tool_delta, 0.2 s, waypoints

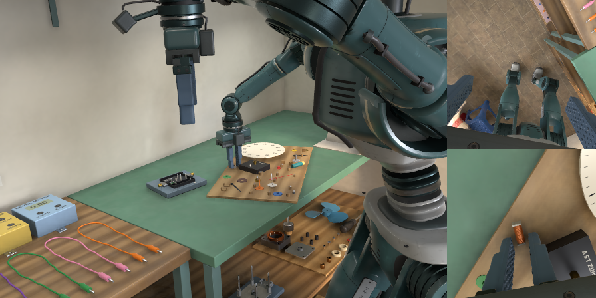R 9 546 1459, 0 100 -1, 87 0 50, 19. L -63 161 695, 0 100 0, -3 0 100, 110. Base. Camera 571, -2 32 95, 100 5 0

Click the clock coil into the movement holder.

R500500500500500500496 B500500500
